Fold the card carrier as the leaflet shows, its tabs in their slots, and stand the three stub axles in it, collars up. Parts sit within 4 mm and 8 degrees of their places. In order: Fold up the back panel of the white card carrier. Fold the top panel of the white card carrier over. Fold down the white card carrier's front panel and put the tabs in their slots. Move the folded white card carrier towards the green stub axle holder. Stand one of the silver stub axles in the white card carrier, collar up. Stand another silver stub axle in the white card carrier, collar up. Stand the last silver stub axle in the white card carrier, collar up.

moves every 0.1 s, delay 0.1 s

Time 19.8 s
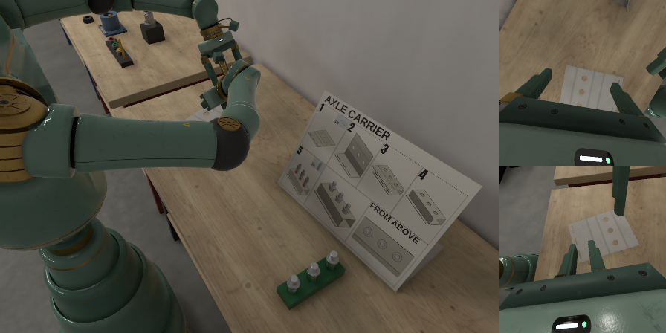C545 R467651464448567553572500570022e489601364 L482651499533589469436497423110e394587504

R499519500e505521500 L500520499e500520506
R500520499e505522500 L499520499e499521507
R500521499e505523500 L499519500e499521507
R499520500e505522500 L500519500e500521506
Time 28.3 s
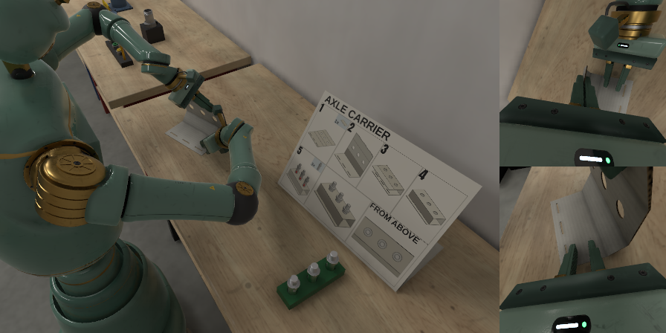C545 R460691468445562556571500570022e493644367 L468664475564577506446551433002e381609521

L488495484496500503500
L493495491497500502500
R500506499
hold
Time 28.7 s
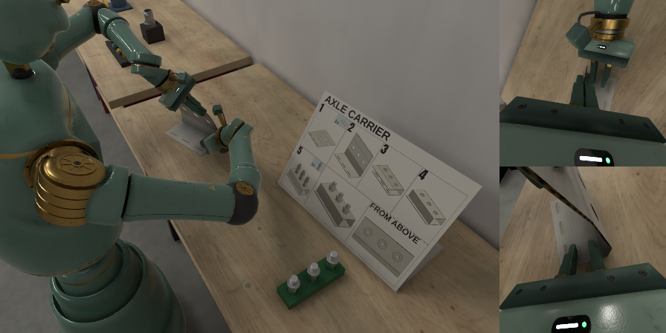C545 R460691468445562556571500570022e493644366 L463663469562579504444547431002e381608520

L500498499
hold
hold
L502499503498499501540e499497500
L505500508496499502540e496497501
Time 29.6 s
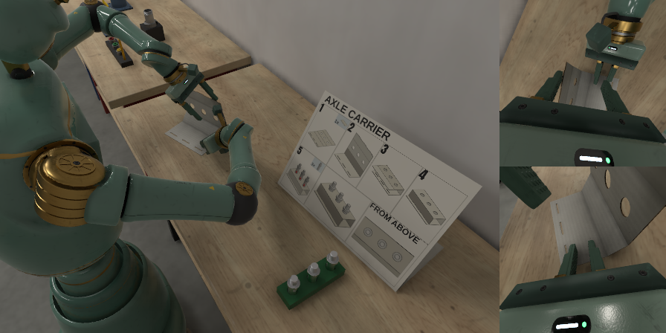C545 R460691468445562556571500570022e493644366 L466662474555584496442535426082e380607521

L517471536496500503500
L521479543497500503500
L524488547497500502500
L526497548498500502500
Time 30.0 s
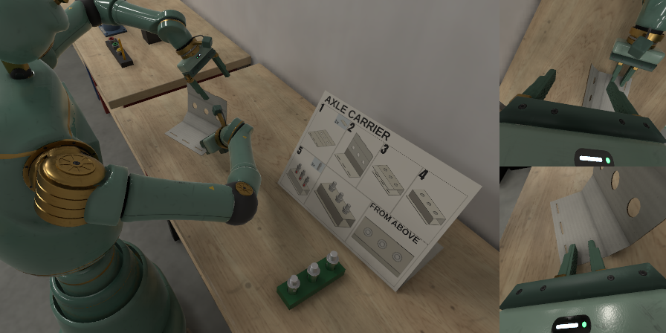C545 R460691468445562556571500570022e493644367 L474651490551586491440528425096e378603521

L526505548498500501500
L526513545498500501500
L522527538499499501500
L517540527499499502500
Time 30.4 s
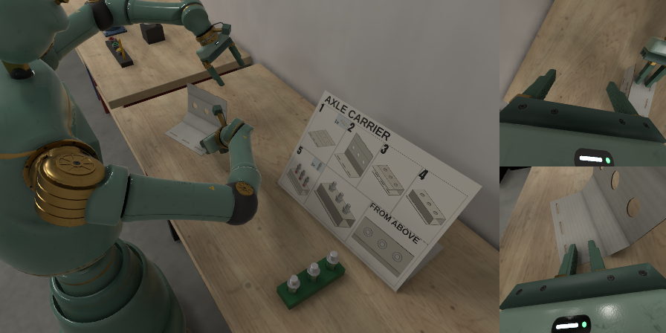C545 R460691468445562556571500570022e493644367 L485654510549586487439523424096e385605519

L507541512498500502500
L497533497495500504500
L483510478492499507500
L472490464488500509500
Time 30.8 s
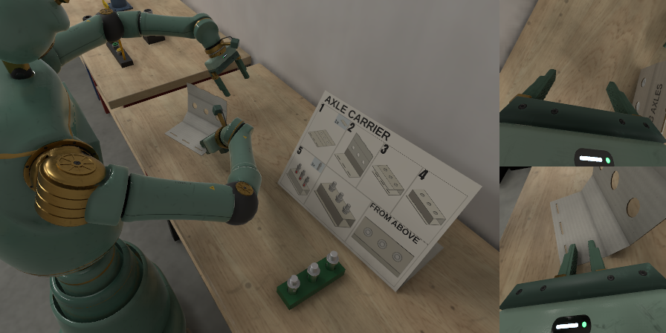C545 R460691468445562556571500570022e493644367 L487669512544588482439515422096e391613516

L466485456487500510500
L464493454486500511500
L465504455486500511500
L468514458486501511500
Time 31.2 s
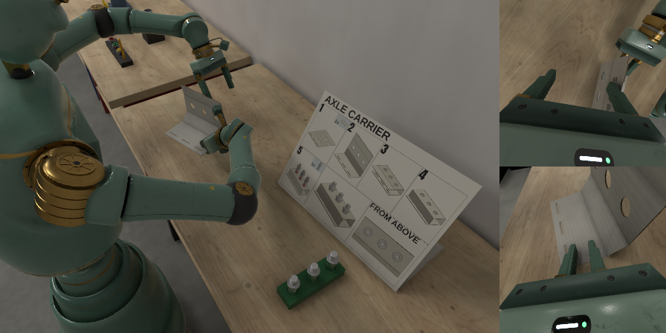C545 R460691468445562556571500570022e493644367 L473664494532588466439492421096e384611519

L474528466485501512500
L480538474485500512500
L484539480486500512500
L485531482490501508500
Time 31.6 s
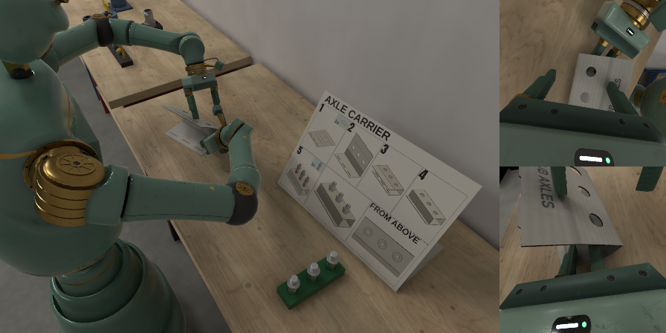C545 R460691468445562556571500570022e493644367 L462677481517583448442466426096e382618520

L483519479499501501500
L481508476508500494500
L485502481514500490500e482492507
L492502490515500488500e486489506
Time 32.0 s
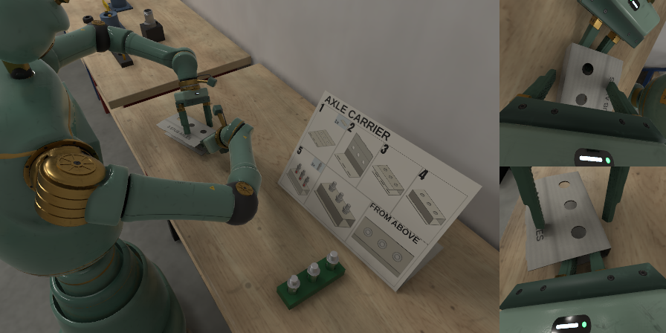C545 R460691468445562556571500570022e493644367 L455683472518584449441468426096e378623520

L497504496515500488500e491492504
L499504498515500488500
hold
L500501499503501497500
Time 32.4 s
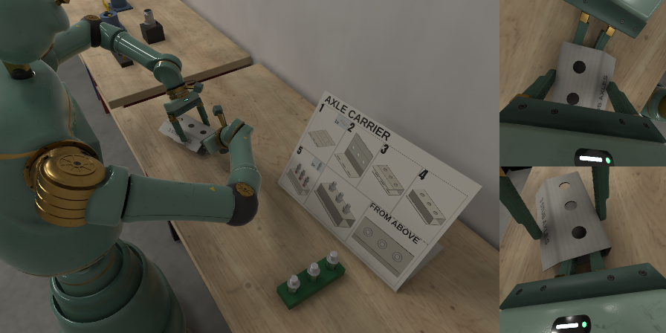C545 R460691468445562556571500570022e493645366 L454685471533589468438495421096e374620522

hold
hold
L503502505502500499473
L506503509504500498500
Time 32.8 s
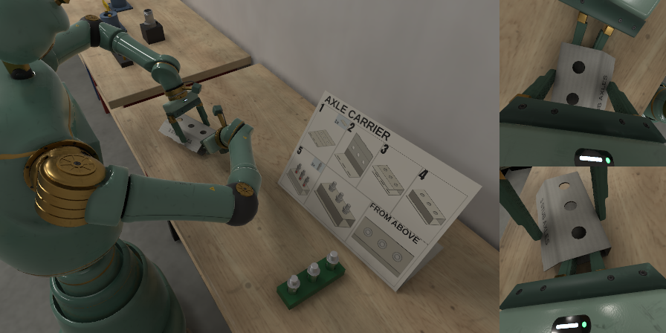C545 R460691468445562556571500570022e493645366 L454685471534589469438496422096e374620522

L505504507
R500505499 L501504502
L500506501500500500500
L500508501500500500497
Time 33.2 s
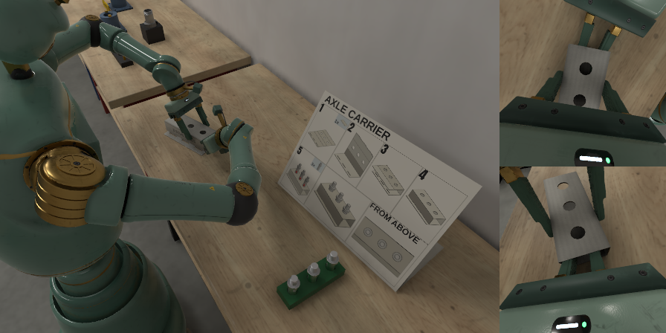C545 R460691468445562556571500570022e493644366 L455685473536589472438500421072e374620522

R500504500502500502500 L500510500
R500503499504500505500 L500513500
R500503499505500506500 L500514500
R500503500505500505500 L499514500
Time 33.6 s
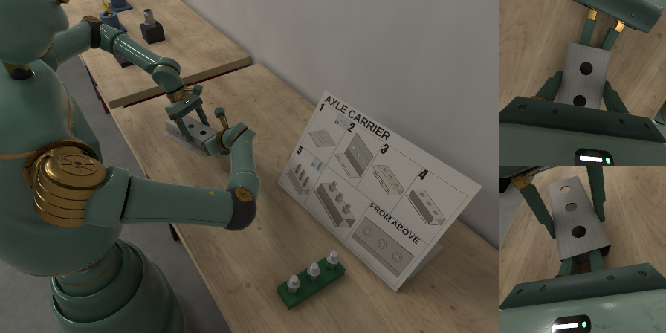C545 R460691468442556559571500570022e492647365 L456688473537589472438501421072e374621522

R500503500503500503500 L499513500
L499512500
L499511500
L500510500
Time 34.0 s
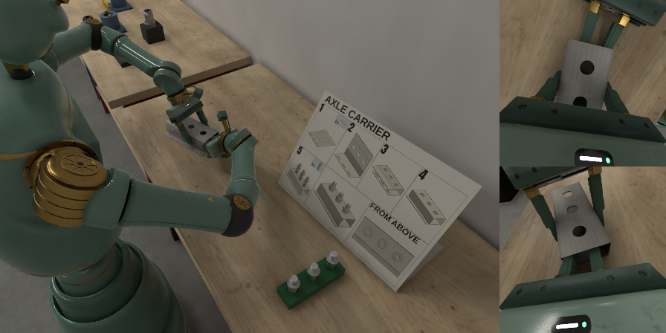C545 R460691468440550562571500570022e490650363 L456690473537589472438500421072e374623521

L500509500
hold
hold
hold
L500507500500501501514
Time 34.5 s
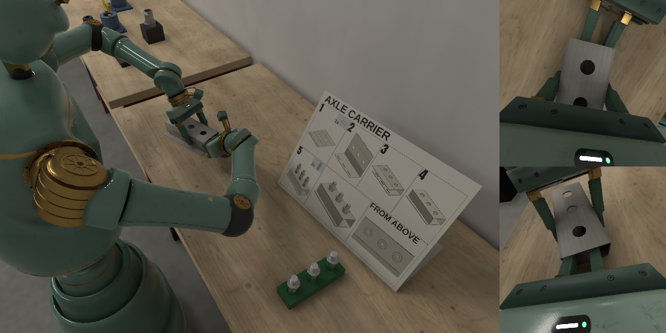C545 R460691468440551562571500570022e491650363 L456691473537589472438500421072e374623521

hold
hold
hold
hold
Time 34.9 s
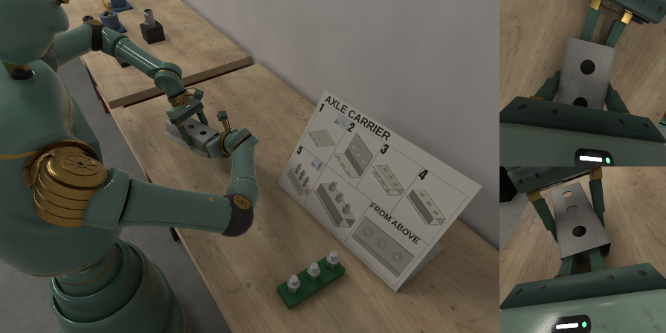C545 R460691468440551562571500570022e491650363 L455692473536589471438500421086e374623521

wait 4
L500500501
hold
hold
R506500495500500499514 L501501501500499500483
R513497489
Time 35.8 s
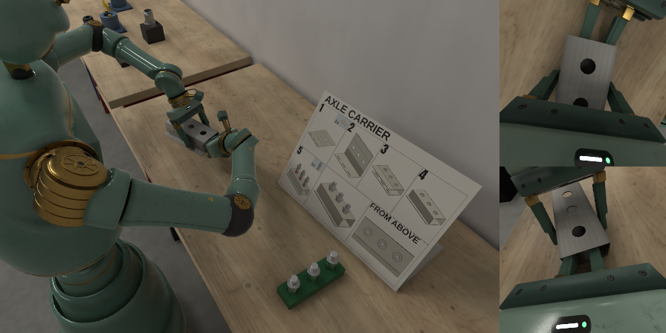C545 R460691468440551562571500570025e491650363 L455692473535589471438499422086e374624521

R523495480499502500500 L500501500501500500500
R530490474498504500500
R529481471497510501500 L500501500
R524472472496515502500 L500500500500500500495
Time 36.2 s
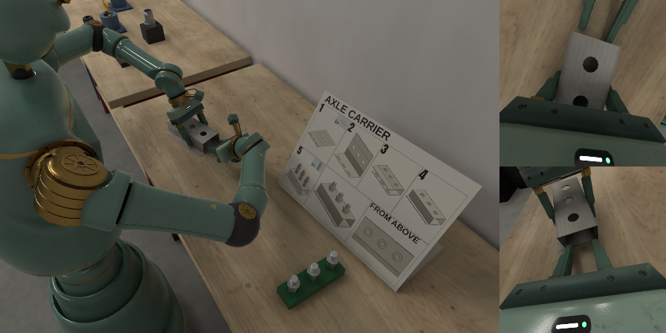C545 R471688459443552563575501567036e493648355 L455692473535589471438499421073e374624521

R522468472496518502500 L500497500
R521470472496518502500 L500493500501500499500
R519474471496518503500 L501487498
R519476471496518503500 L503482495
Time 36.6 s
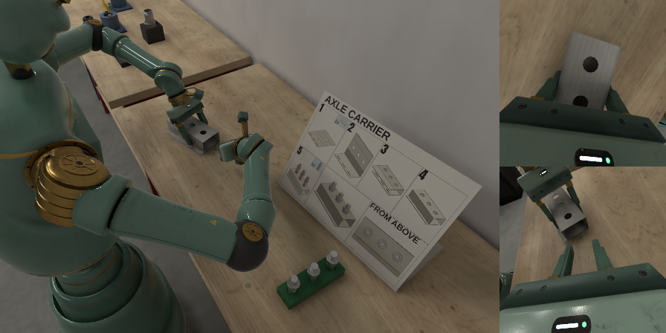C545 R480676447459555573589507545036e497639338 L456691473536589472438500421072e374623521

R518479470496518503500 L508483488500501501500
R518481470495518503500 L514488482500502501500
R518482469495518503500 L517494477500503500500
R517484469495518503500 L519498475500503499500
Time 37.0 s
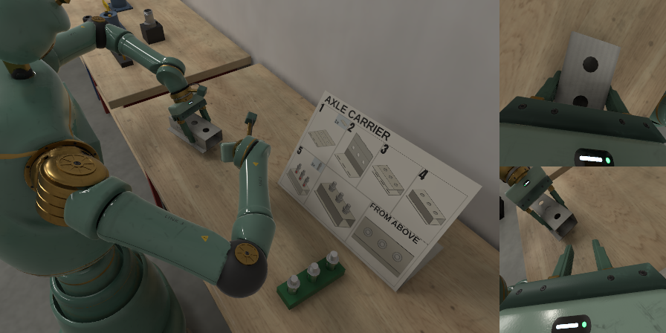C545 R488667434477559577597513519036e496630322 L460685467535589471437500423072e379620520

R516485469496518502500 L519500474500503499500
R516486468496519502500e488480471 L519500474500503500500
R516487468495518503500 L519499474500503500500
R516488467495518503500 L519499474500503500500
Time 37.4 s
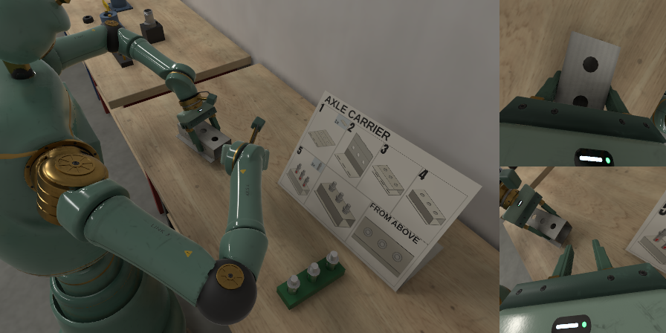C545 R495661421496564577598516491036e492622308 L468685456533589470433500426072e391622516

R515490467495518503500 L519500474500503499500
R514491467496518502500 L519500474500503499500
R514492466495519502500 L519500474500503500500
R514493466495519502500 L519500474500502500500
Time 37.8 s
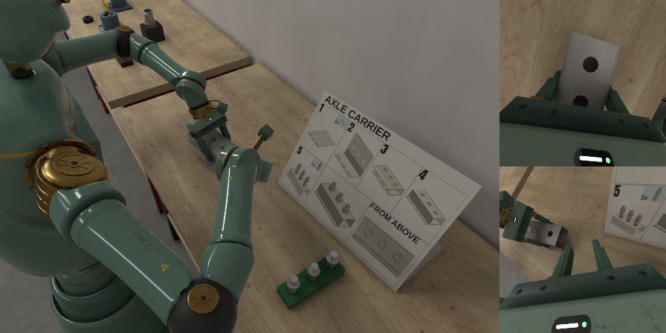C545 R501657407514569571592519464036e485616297 L476685445532589468430500429072e402623508

R513494466495518502500 L518500474500502499500
R513495465495518503500 L518499475500503499500
R513496465496518503500 L519499475500503500500
R513497465496518502500 L519499474499503500500
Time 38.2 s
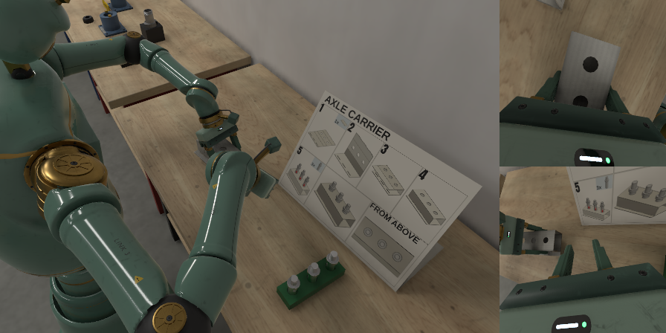C545 R507654392529575560578518440036e477611289 L484685435531589467427500432072e411624500

R512499464495518502500 L519500474500503499500
R511500464495518502500 L519500474500503499500
R511501465495518502500 L519499475500503500500
R512502465495518503500 L519499475500503500500
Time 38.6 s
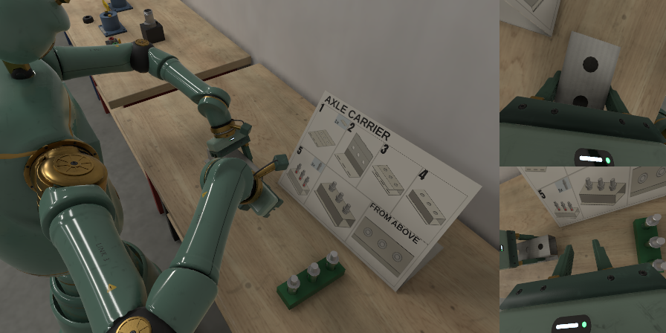C545 R512654377540579546559516421036e470607283 L493685424529589465424500435072e420624489

R512503464495519503500 L519499474500502499500
R512504463495519502500 L519500475500502499500
R511505464495518502500e491499495 L518501476500503499500
R511507464495518502500 L516504478
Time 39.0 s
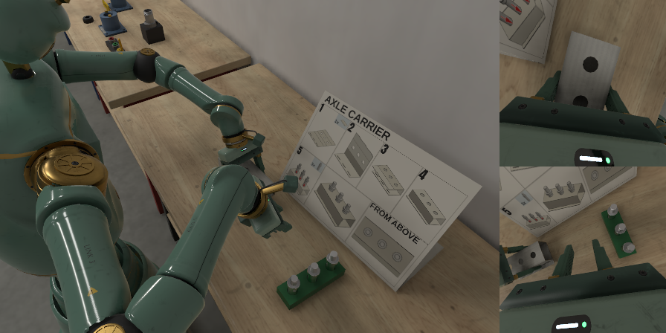C545 R518656362548583528534511407036e465604280 L501685413528589464421499438072e427625476

R511510465495518502500 L512510483500502500500
R511513465495518503500 L507515490
R511515465495518503500 L503515496
R510516465495518502500 L501512499
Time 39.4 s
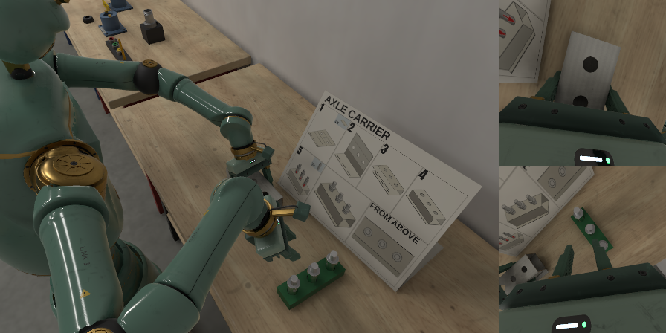C545 R522661347549587509509506401036e462603279 L505690407526589463420499441072e430627464

R508513473496514501500 L500508500
R505509481497510501500 L500506500
R502505491 L499504500
R501502497499502500500
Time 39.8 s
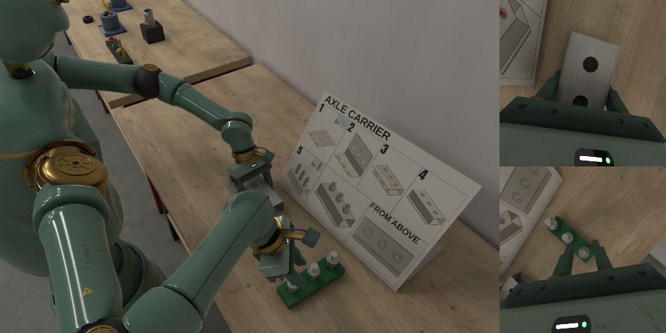C545 R525666337548588496490501400036e462603279 L506692406526589463419499441072e430630462

hold
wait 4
R500499501
hold
hold
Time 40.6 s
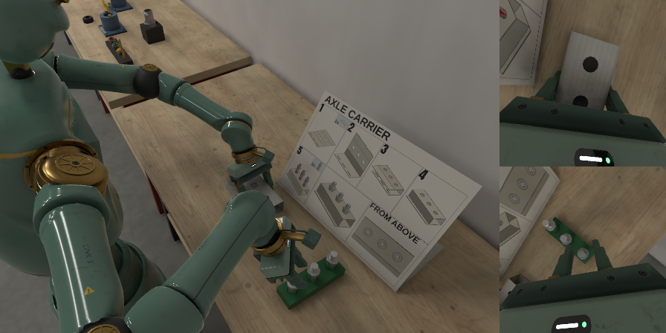C545 R526666337548588495489500401036e462603279 L506692406527589462420499441072e430630462

R500500500
hold
R500501500 L500504500501500499514
R498505502
R495510504 L499504500
R494517506
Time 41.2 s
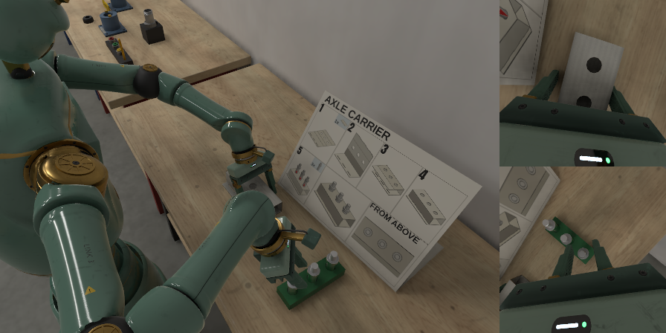C545 R526667337548588495489500401036e463603279 L506692406527589463420499441086e430630463

R495522506
R496521503
R498515501 L499503500501500500500
R499508500
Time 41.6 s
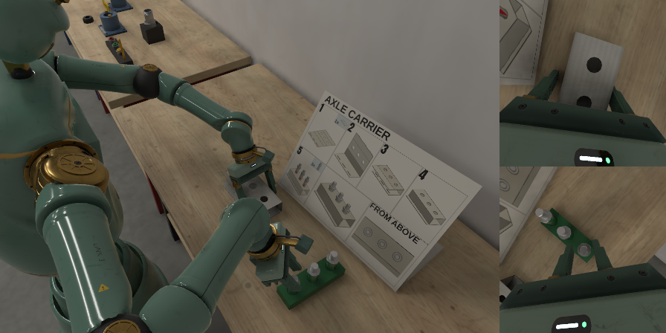C545 R524675339548588495489500401036e465605280 L506693407527589462420499441086e430630463

hold
hold
hold
R500499500500499500464 L499493500
R500498500 L499481500
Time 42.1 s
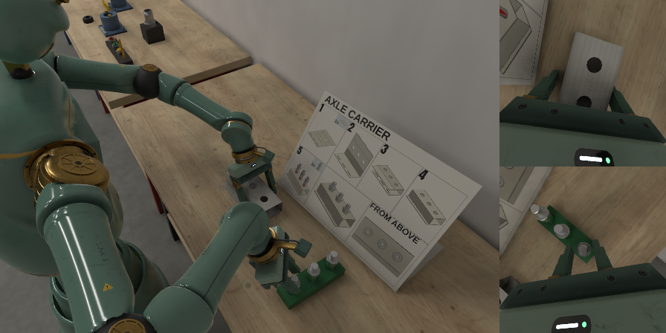C545 R523677339548588495489500401036e466605281 L506693407527589463420499440086e430630463

R500489500500500500500 L498464502
R499479501 L496456508500498500500
R499468504500499500500 L489463524500495500500
R498463511500497500500 L483474540500492500500
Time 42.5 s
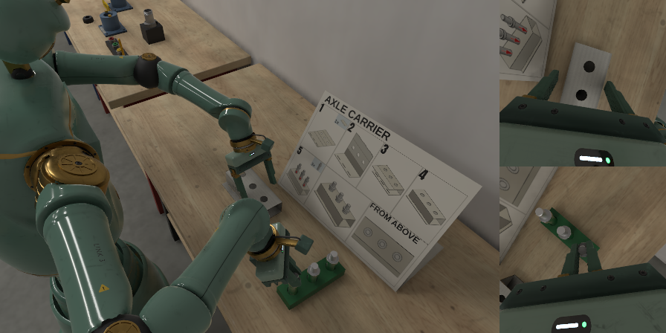C545 R523673339548588495490500401015e465604280 L505680408527589464420500440086e430622468

R495473530500491500500 L479483550500491499500
R492489549500484499500 L478486552499490500500
R488498558500481499500 L478487552499490500500
R483499558500480500500 L478487552500490500500
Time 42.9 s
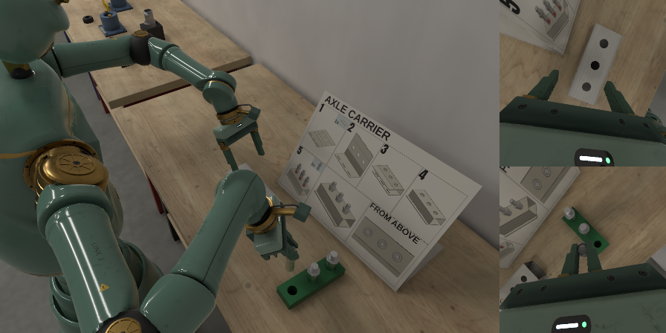C545 R522662351548588501503500400015e469606283 L497671427533589467429501430086e422616488

R479499556500480500500 L477487552500490500500
R476500555501480499500 L477487552500490500500
R473500554501480499500e527515532 L477487552500490501500
R471500554500480500500e528513537 L477487553500490501500
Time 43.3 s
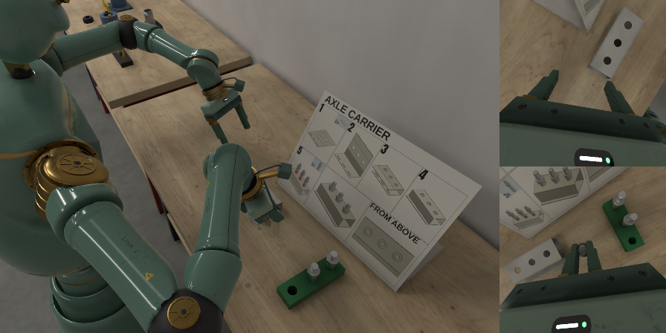C545 R514662375546587515532500405015e482615294 L488666448538588472440501420086e408612505

R471499553500481500500e527513541 L477486553500490500500
R470500553500481500500e525514544 L478487550500491500500
R470500553500480500500e522512546 L483490540500493500500
R472500551501481500500 L488493528500495500500
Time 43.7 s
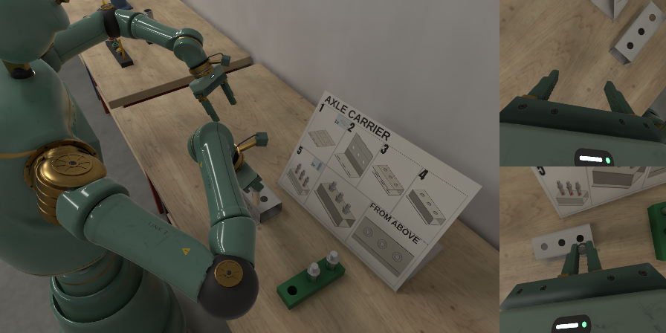C545 R501663397540587528557500418015e494620311 L479660470542588478452501412086e392609516

R479499540501485500500 L493497514
R485500528501489500500 L497498505500499501500
R493500514500494500500
L500500499
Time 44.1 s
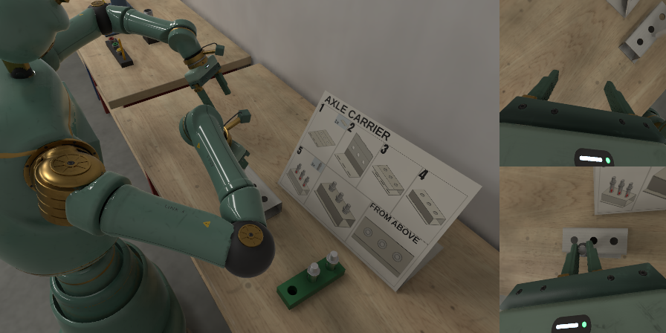C545 R492663415533587536574500433015e499624328 L476658478543588479456501410086e386608518

R499499500
hold
hold
hold
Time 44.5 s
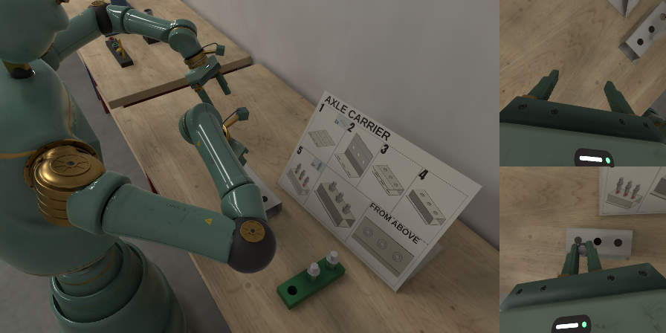C545 R492663416532587537575500434015e500624329 L476658478543588480456500410086e386608518

R501500508
R502501516
R502501520
R501502518
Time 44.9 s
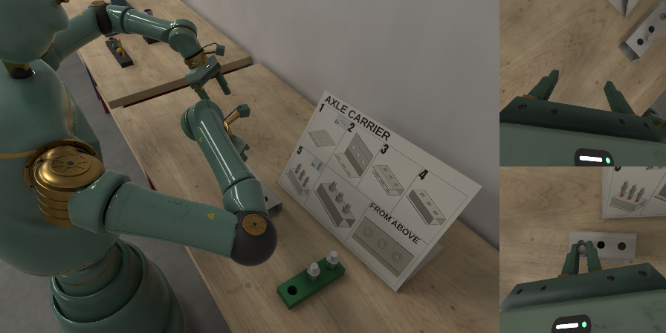C545 R492663420532587537575500434015e500624332 L476659478543588480456500410086e386608518

R500504511501500499500
R500507504
R500509500
R500509499
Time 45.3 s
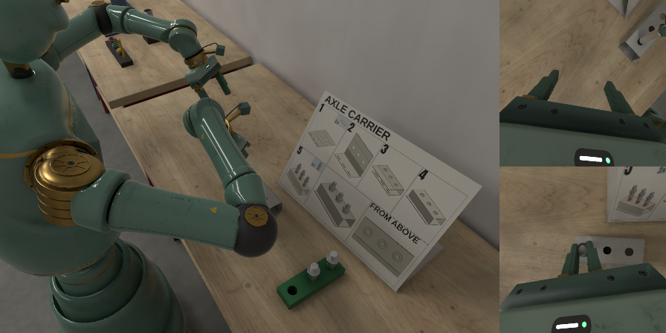C545 R493666424533587537575500434015e501626337 L476658478543588480456500410086e386608518

R499509499
R499511499
R500516500
R500520500e498507499
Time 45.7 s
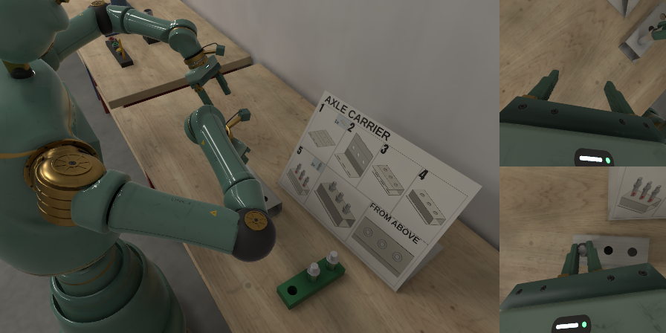C545 R493670424533587537575500434015e500628337 L476658478543588480456500410086e386608518

R499518499e500502499
R499512499e501498499
R500506500
hold
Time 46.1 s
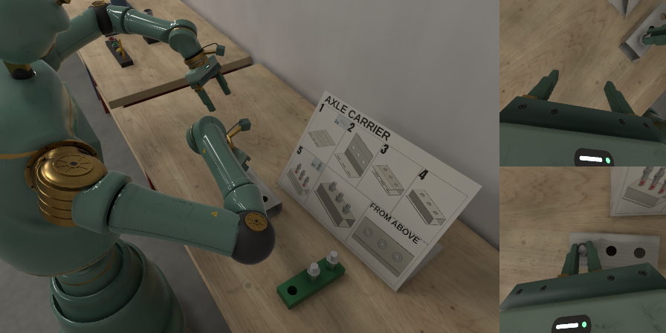C545 R493677424533587537575500434015e500630336 L476659478543588480456500410086e386608519

R499500499
hold
R500500499500500500525
hold
hold
